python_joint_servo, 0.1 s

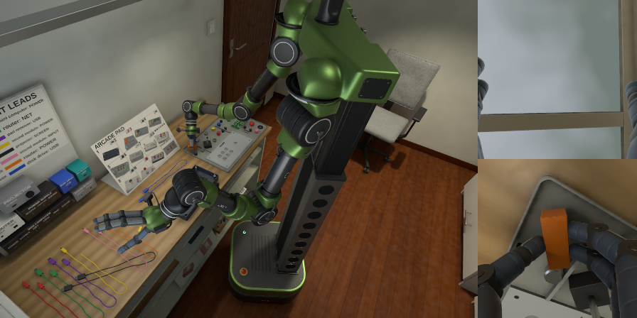R joints 26 19 57 34 -97 57, 507 -362 39, 0 0 -100, 9 -100 0, 18, tips 0 -18 145, 12 16 146, -12 17 147. L joints 29 8 133 0 -98 0, 565 486 505, 87 48 -13, -11 -6 -99, 126, tips 0 75 145, 12 -74 147, -12 -74 147. Torso joints 765. Base. Camera 275 834 1184, -3 -70 -72, -100 -3 7
right.servo_j([0.455, 0.329, 0.993, 0.587, -1.701, 0.987])
right.gripper.move(0.018)
right.move_thumb(0.000, -0.018, 0.145)
right.move_index(0.012, 0.016, 0.146)
right.move_middle(-0.012, 0.017, 0.147)
left.servo_j([0.506, 0.148, 2.313, 0.003, -1.711, -0.005])
left.gripper.move(0.126)
left.move_thumb(0.000, 0.075, 0.145)
left.move_index(0.012, -0.074, 0.147)
left.move_middle(-0.012, -0.074, 0.147)
torso.move(0.765)
base.move(0.000, 0.000, 0.000)

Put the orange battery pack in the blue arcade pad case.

right.servo_j([0.453, 0.361, 0.910, 0.562, -1.696, 0.911])
right.gripper.move(0.003)
right.move_thumb(0.000, -0.011, 0.142)
right.move_index(0.012, 0.011, 0.144)
right.move_middle(-0.012, 0.011, 0.145)
